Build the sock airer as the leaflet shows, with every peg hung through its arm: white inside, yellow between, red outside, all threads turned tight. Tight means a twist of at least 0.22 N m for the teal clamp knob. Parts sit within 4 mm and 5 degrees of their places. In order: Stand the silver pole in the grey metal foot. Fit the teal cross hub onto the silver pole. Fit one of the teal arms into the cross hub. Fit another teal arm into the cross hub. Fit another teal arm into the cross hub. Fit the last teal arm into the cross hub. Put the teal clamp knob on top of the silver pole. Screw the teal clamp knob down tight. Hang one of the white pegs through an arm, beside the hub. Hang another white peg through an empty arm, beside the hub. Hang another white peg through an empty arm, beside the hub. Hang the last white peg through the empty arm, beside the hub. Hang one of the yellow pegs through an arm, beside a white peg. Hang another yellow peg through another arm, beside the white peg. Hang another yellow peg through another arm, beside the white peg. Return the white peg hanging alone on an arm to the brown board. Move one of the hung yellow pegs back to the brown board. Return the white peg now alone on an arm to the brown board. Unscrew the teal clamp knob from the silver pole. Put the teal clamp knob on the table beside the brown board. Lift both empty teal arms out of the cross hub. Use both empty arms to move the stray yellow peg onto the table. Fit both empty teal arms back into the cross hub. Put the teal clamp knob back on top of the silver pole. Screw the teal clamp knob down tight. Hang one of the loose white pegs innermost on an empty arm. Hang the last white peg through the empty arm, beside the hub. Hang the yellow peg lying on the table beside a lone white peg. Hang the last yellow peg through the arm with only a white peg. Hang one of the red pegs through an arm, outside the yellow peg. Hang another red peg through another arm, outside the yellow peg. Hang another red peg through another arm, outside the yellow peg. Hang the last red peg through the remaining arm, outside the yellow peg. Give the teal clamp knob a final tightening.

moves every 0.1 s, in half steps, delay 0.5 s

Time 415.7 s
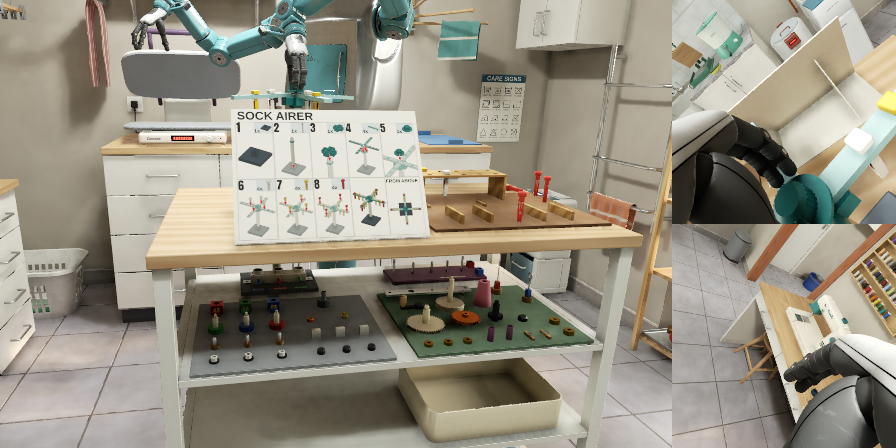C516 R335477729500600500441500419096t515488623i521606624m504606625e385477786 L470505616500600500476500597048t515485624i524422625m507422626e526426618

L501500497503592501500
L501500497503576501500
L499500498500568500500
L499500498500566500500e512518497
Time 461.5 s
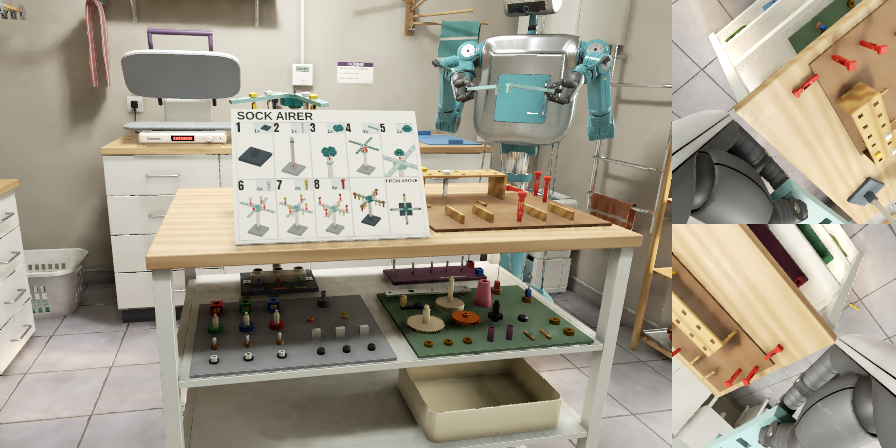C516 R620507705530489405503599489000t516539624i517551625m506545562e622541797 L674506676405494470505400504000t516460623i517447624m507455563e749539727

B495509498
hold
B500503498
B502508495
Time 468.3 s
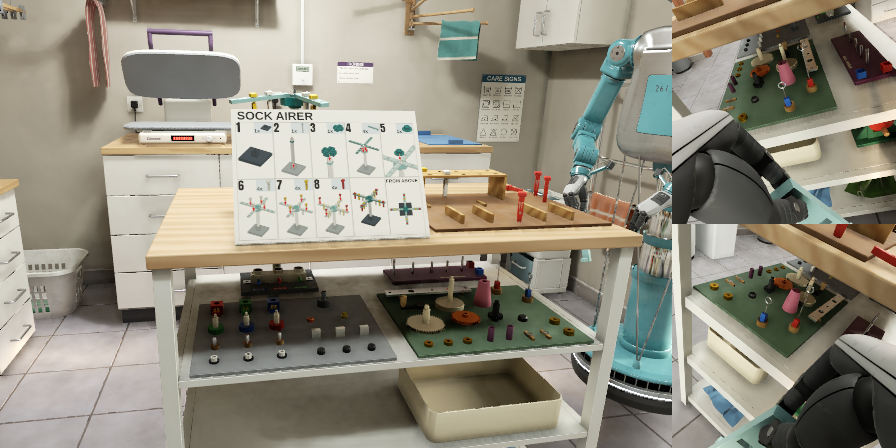C516 R704607654520594472410506456000t516539624i517552625m506545562e743544745 L725607613488594533587494549000t516460623i517447624m507455563e822543590

hold
R500502500 L500502500
R500508500e504508499 L500508500e502508506
R500516500e509518499 L500516500e505520511
R501526502e512530497 L500526500e504530514
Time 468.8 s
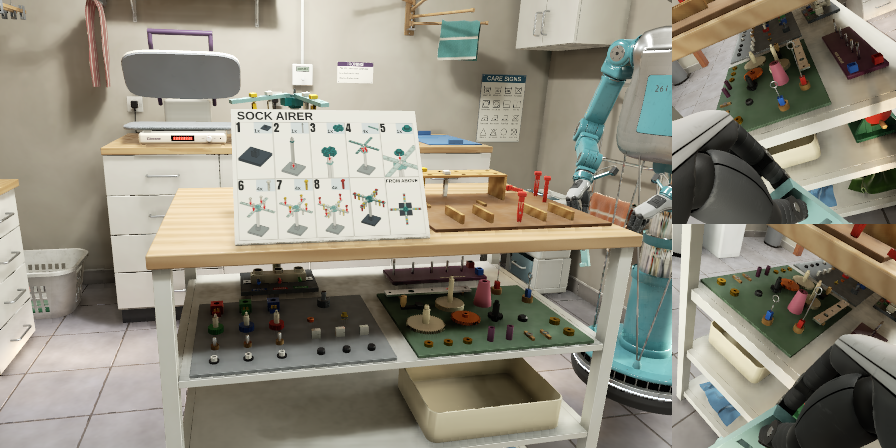C516 R705609654518595474412504453000t516539624i517552625m506545562e744545744 L725609614489595529589496546000t516460623i517447624m507455563e821544593

R500532500e512536497 L500532500e504538514
R500540500e511542495 L500540500e504544514
R500546500e511546495 L500548500e504546514
R500554500e512546492 L500554500e502548513
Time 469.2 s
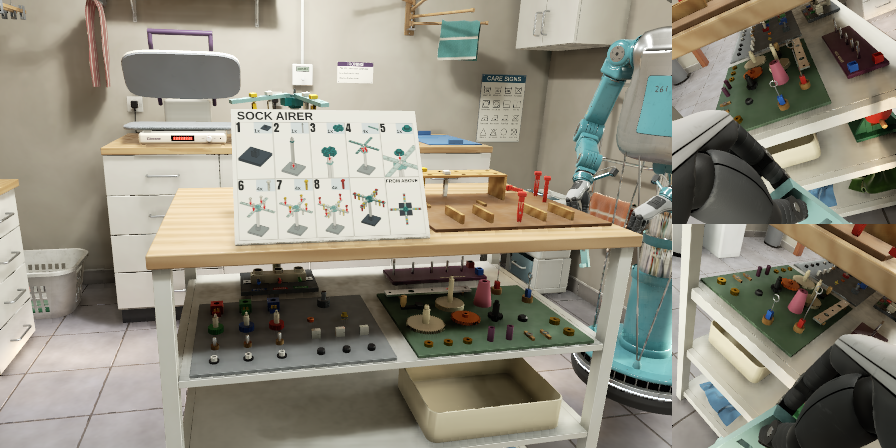C516 R705611654518595474412504453000t516539624i517552625m506545562e744545743 L725611614489595529588496546000t516460623i517447624m507455563e821545593

R500552500t505531484i504477488e510546493 L500552500e502546513
R500546500e508544497 L500544500e502544511
R500540500e506544498 L500540500e502544506
R500542500e506544498 L502542499e502544506
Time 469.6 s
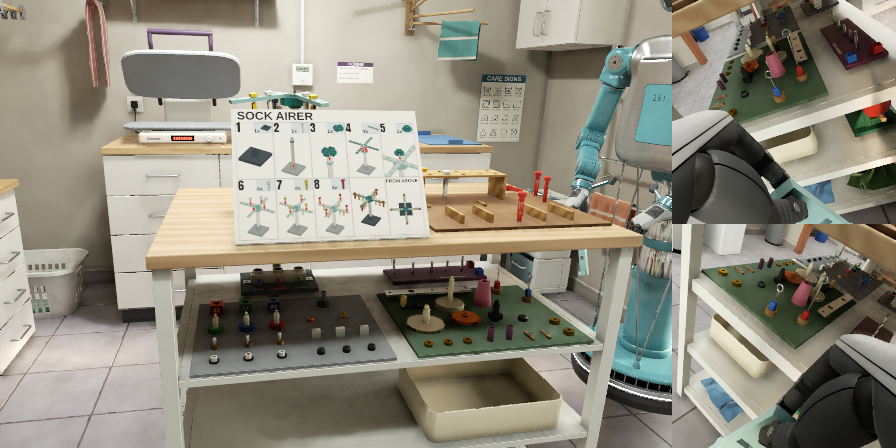C516 R705618654518595474412504453000t516539624i517552625m506545562e747553743 L725618614489595529588496546000t516460623i517447624m507455563e822552596

R500544500e507544496 L500544500e502544506
R500544500e507544496 L500544500e500544507
R500542500e506544498 L500542500e502544506
R500542500e503544498 L500542500e502544506
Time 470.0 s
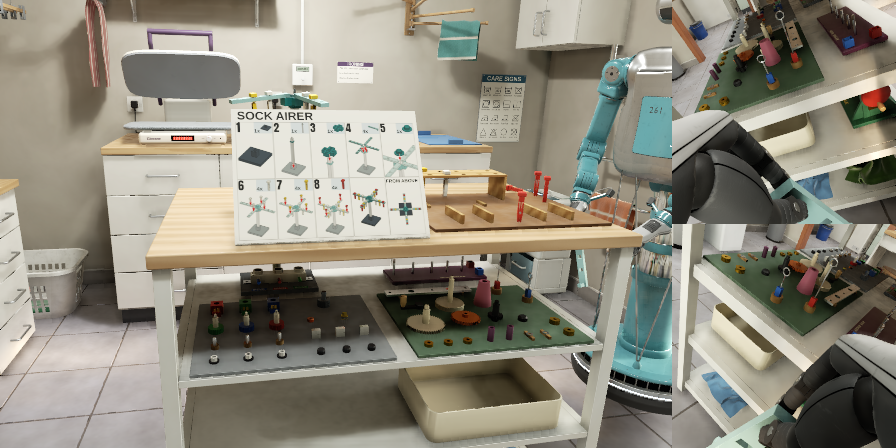C516 R705629654518595474412504453000t516539624i517552625m506545562e749562741 L725629615489595529588496546000t516460623i517447624m507455563e822562599

R500542500e503542498 L500542500e501544504
R501544502e505542497 L501544502e499542506
R500544500e505542497 L501544502e500542507
R500540500e503542498 L500542500e501542504
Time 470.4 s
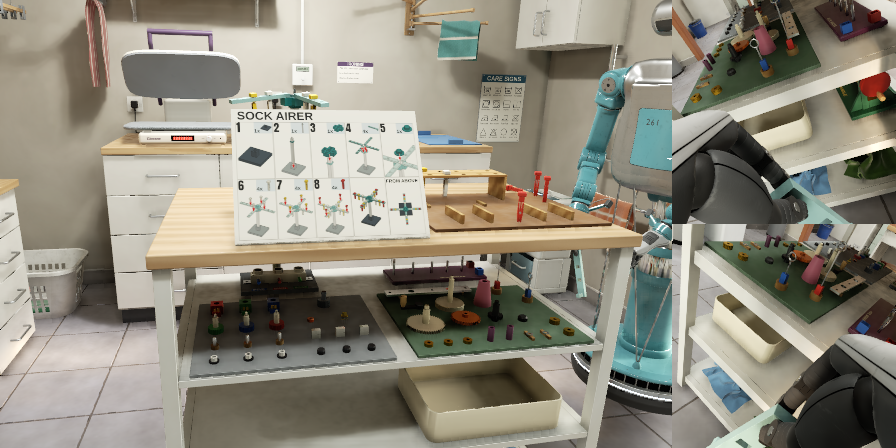C516 R705638654518595474412504453000t516539624i517552625m506545562e750572741 L726638614489595529588496546000t516460623i517447624m507455563e822571600

R502542499e503542498 L499542498e499542506
R502542499e505542497 L500542500e499542506
R500544500e504542495 L500544500t507472486e500542507
R500542500e503542498 L500540500e501542504
